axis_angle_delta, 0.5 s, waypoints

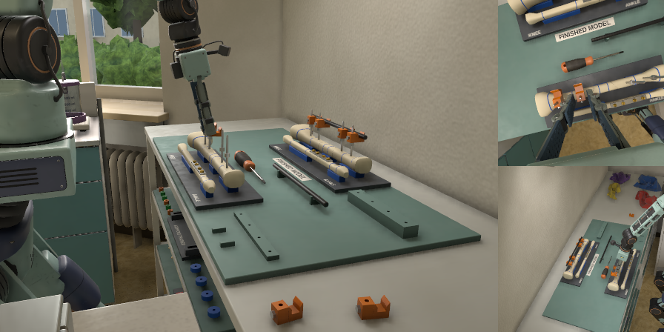R 407 222 127, 21 -2 -98, -4 -100 1, 29. Base. Camera 131 -843 357, 32 90 -29, 94 -34 0

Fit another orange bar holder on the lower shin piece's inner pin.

position: 0.1 -0.8 5.3
base: 0.0 0.0 0.0
